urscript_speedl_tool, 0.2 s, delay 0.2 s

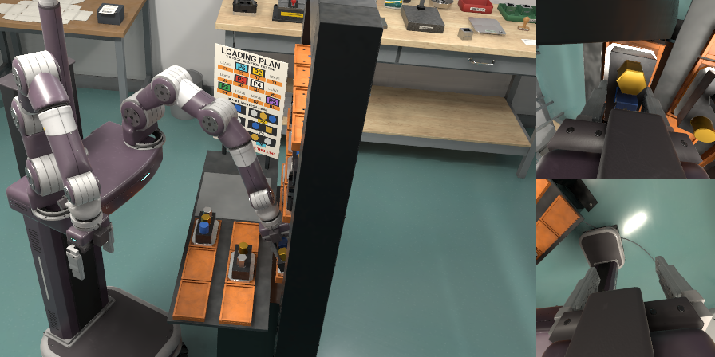R -347 1039 1000, 0 100 1, -47 1 -88, 94. L 153 1286 1325, 41 91 -2, -91 41 5, 56. Base. Camera 1399, 4 60 80, 100 -7 0

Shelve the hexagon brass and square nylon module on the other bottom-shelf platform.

speedl(in_tool([-0.004, 0.001, -0.001, 0.00, 0.00, 0.00]), a=5) # right
rq_move(0) # right
speedl(in_tool([0.001, -0.002, 0.042, -0.03, 0.00, 0.00]), a=5) # left
rq_move(117) # left
set_base([0.000, 0.000, 0.00])
